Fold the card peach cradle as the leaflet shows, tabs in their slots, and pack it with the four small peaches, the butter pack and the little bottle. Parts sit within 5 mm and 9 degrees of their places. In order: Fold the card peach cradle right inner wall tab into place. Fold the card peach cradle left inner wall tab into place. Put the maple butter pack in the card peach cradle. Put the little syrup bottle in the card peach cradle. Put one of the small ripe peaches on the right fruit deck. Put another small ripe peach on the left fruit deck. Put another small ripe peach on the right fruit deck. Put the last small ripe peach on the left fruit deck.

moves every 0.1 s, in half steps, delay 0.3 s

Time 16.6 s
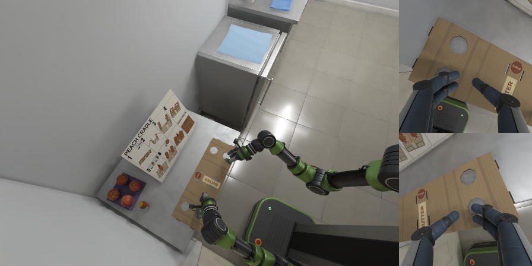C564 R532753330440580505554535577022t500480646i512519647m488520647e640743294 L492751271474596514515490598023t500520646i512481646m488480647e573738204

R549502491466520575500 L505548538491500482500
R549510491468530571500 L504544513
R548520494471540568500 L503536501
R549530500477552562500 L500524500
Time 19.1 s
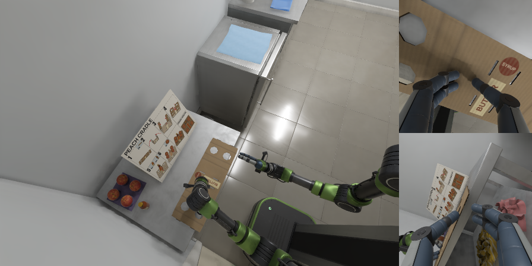C564 R551766336411500546521588542022t500480646i512519647m488519647e668742275 L493760288500600500513500599023t500520646i512480647m488480647e557726220

Lm500504500
R491500504
R475500512
R459496520
R452492524
R455474518
R470454506 Lm500504499
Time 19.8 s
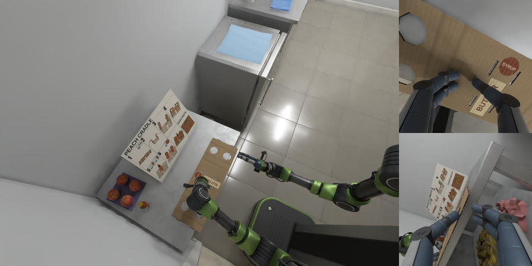C564 R549766337411500546521588542022t500480646i512519647m488519647e667743276 L493760288500600500513500599022t500520646i512481647m488481647e557726220

R482432495
R490422489
R494420487 Lm500501500
R494426487i500499500 Lm500498500
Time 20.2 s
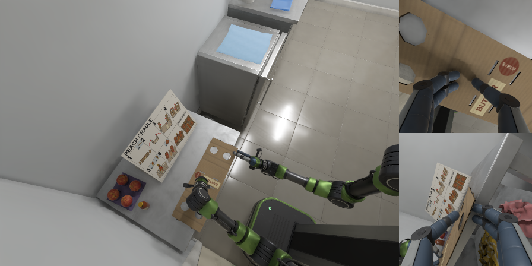C564 R543763340411500546521588542022t500480646i512519647m488519647e662743279 L493760288500600500513500599022t500520646i512481647m488481647e557726220

R497444490 Lm500497501
R499466494 Lt500502501
hold
R499494498m500498499
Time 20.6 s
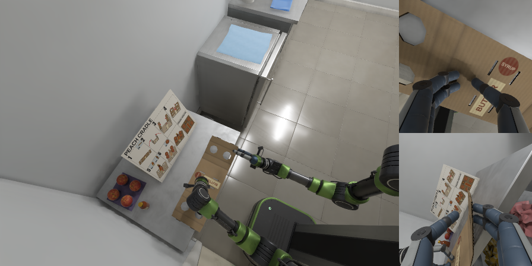C564 R541750338411501546522588541023t500480646i512520647m488520647e666743277 L493760288500600501513499599020t500519645i512481646m488483646e558727220

Lt500503501m500498501
Rm500497499 Lm500497501
Rt500504500i500495500m500498499
Rt500505500m500499500
Rt500505500i500499500 Lm500496501
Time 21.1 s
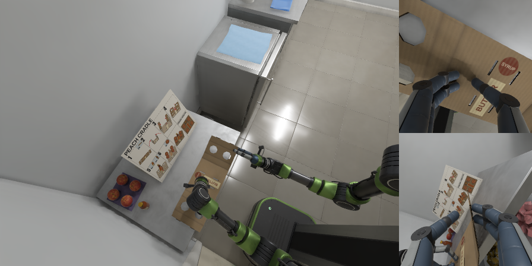C564 R541747337411500546522588541023t500480646i512519647m488521647e667743277 L493760288500600501513499599021t500519645i512481646m488483646e558727220

Rt500505500
Rt500505500
Rt500505500 Lt500504501m500496501
Rt500505500 Li500501501m500495501
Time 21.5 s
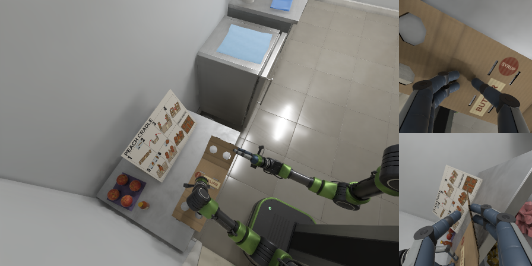C564 R541747337411500546522588542017t500484646i512517647m488521647e667743277 L493760288500600501513499599021t500519645i512481646m488483646e558727220

Rt500505500
Rt500502499i500497499m500497499
Rt500509495i500490497m500490497 Li500500501
Rt500518489i500482493m500482493
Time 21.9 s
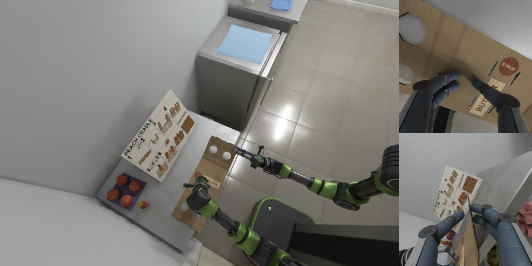C564 R541747337411500546522588542013t500489646i512518647m488521647e667743277 L493760288500600501513499599021t500520645i512481646m488482646e558727220

Rt500523485i500478490m500478491
Rt500518488
Rt500519488i500482492m500480492 Lt500503502i500499501
hold
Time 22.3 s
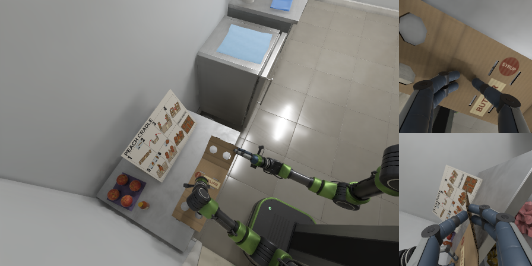C564 R541747337411500546522588542000t500498642i512512645m488516646e667743277 L493760288500600500513500599022t500520645i512482647m488480646e558727220

Rm500481492
Lm500498501
hold
Lt500504501m500499501
hold
Lm500500501
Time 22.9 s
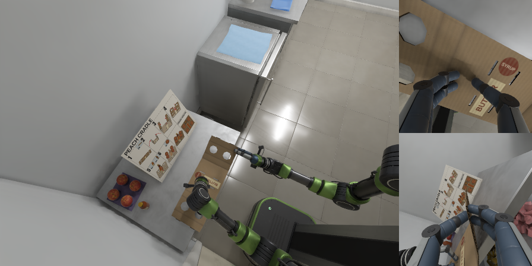C564 R541747337411500546522588542000t500499641i512512645m488515645e667743277 L493760288500600500513500599022t500520646i512481647m488480647e558727220

R500496496511500495500 Lt500504501
R495492489529500486500
R491486482548500476500 Li500498500
R489482477562500467500 Lm500500501
R487480473571500463500
R485480469576500460500
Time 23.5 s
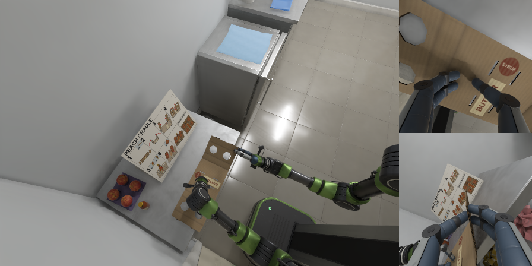C564 R541746337411500546525583549000t500499641i512512645m488514645e667743277 L493760288500600500513500599022t500520646i512482647m488480647e558727220

R484482468578500459500
R484484468577500458500i500480491 Lm500501501
R484486468577500458500
R484488468577500458500
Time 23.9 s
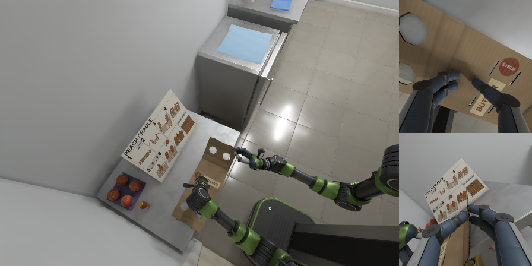C564 R539743333411500546538557573000t500499641i512512645m488513645e668742276 L493760288500600500513500599023t500520645i512480647m488480647e557726220

R485488469578500459500
R485490469580500459500t500519488i500479490m500485493 Li500501500
R485492469579500457500
R485492469579500457500
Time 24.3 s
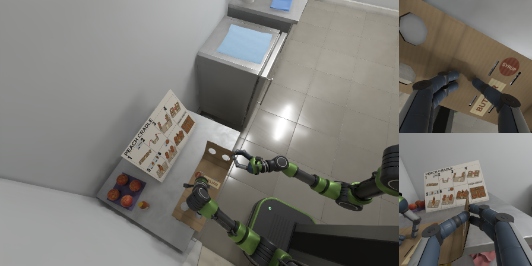C564 R536740327411500547546506588000t500499642i512513646m488512645e669742276 L493760288500600500513500599023t500521646i512480647m488481647e557726220

R485494469577500458500
R484496468578500459500 Lt500502501m500501500
R484498468579500457500
R483500466579500457500
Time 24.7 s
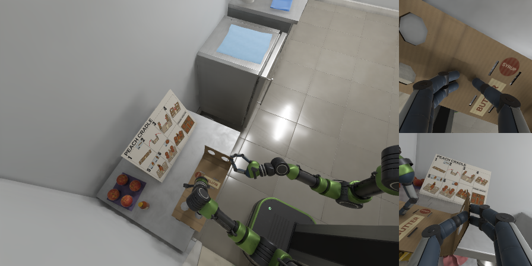C564 R533739322411500546543463582000t500498642i512514646m488511645e669742278 L493760288500600500513500599023t500521646i512481647m488481647e557726220

R483502466579502457500
R483506466580502459500i500477489m500487494
R483508466580502459500
R481510467578500459500
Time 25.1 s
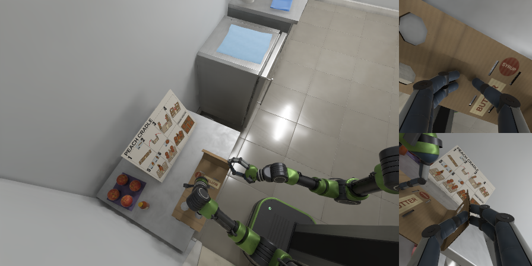C564 R530739316411500546527420553000t500498642i512514646m488511645e667743281 L493760288500600500513500599023t500521646i512481647m488480647e557726220

R483514466577500458500 Lt500502501
R483518466577500458500
R484520468579502457500 Lm500502500
R485522469580502459500 Li500499500
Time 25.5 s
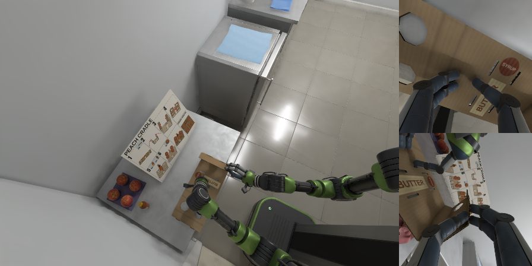C564 R527740311411499546510402518000t500498642i512514646m488511645e662744284 L493760288500600500513500599023t500521646i512481647m488480647e558727220

R486524471580502459500
R487526473578500459500
R488528475577502458500
R489528478577502458500 Lt500501501
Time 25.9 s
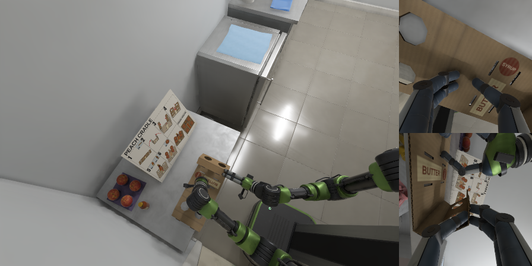C564 R525744306411500546487404475000t500498642i512514646m488511645e656744285 L493760288500600500513500599023t500521646i512481647m488480647e558727220

R490530480578502459500 Li500501500
R492530484578500459500
R493532486578500459500 Li500501500m500503500
R495532489578500459500 Li500499500
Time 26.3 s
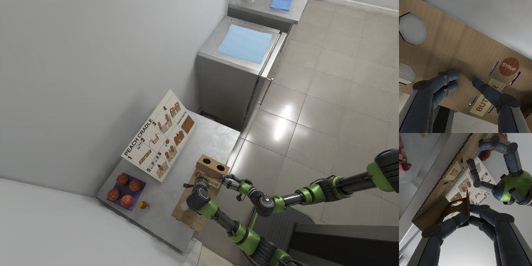C564 R523748302411500546468429437000t500498642i512514646m488511645e650744284 L493760288500600500513500599023t500521646i512481646m488480647e558727220

R496530493575502461500 Li500499500
R497526495566502466500
R497520495553502472500
R498516496539502479500
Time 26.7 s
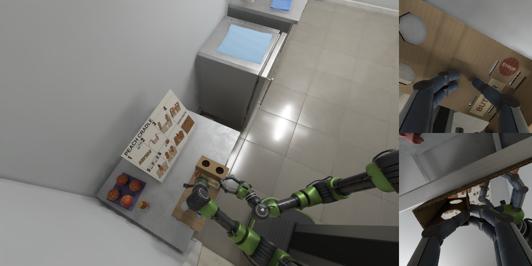C564 R521753300411500546456471415000t500498642i512513646m488511645e646744283 L493760288500600501513499599022t500520646i512481646m488480647e558727220

R498512496527500487500
R499508498
R500506500507500496500
hold
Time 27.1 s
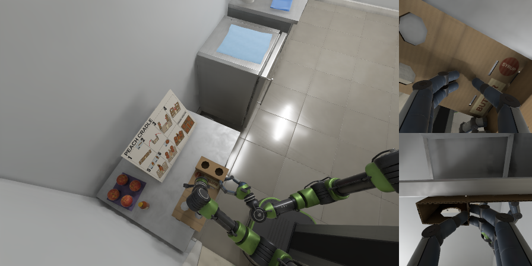C564 R521758299411500546454509412000t500498642i512513646m488511645e643744282 L493760288500600501513499599023t500520646i512481646m488481647e558727220

Lm500503500
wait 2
R501504502499500498500t500518489i500477488m500488495
hold
R502504504497500499500 Lt500501500
R503504505 Lt500501500
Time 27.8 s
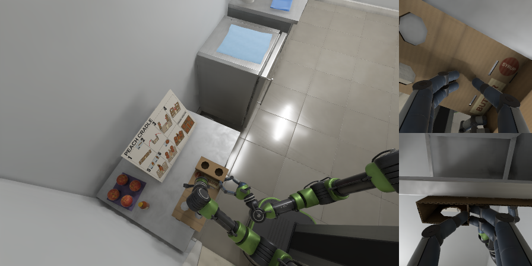C564 R521758299411499546454513412000t500498642i512513646m488511645e643743282 L493760288500600501513499599023t500521646i512481646m488481647e558727220

Lt500500501
R504504507 Lt500499500
R504504507
R504504509 Lm500502500
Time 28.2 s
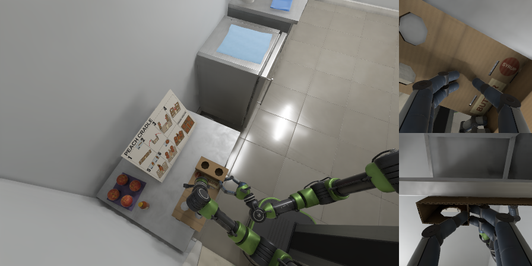C564 R521758299411499546454511412000t500498642i512513646m488511645e643743282 L493760288500600501513499599023t500521645i512481646m488481647e558727220

hold
R504504509
R504506507
R502508504500502500500
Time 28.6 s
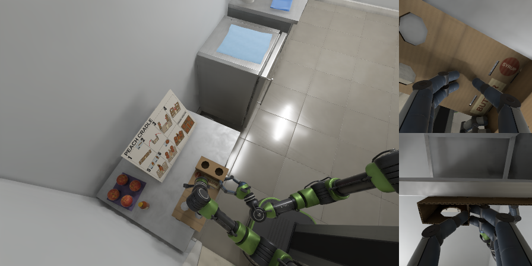C564 R521758299411499546454511412000t500498642i512514646m488511645e643744282 L493760288500600501513499599023t500521645i512481646m488481647e557726220

R502508499496502502500 Lt500498500m500501500
R501508497
R501508497496500500500 Li500501500
hold
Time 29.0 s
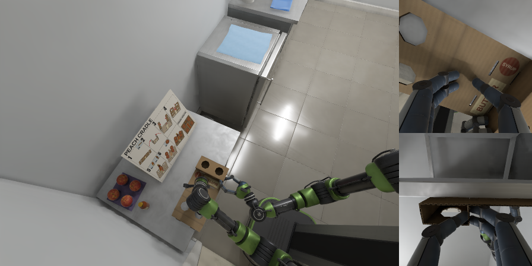C564 R521758300411499546454511412000t500498642i512513645m488512645e644744282 L493760288500600500513500599023t500521645i512481646m488481646e558727220

hold
hold
R500504500497500499500t500514492i500483492m500490496 Li500500501
R498504501494500501500t500505498i500494498m500497499 Li500500501
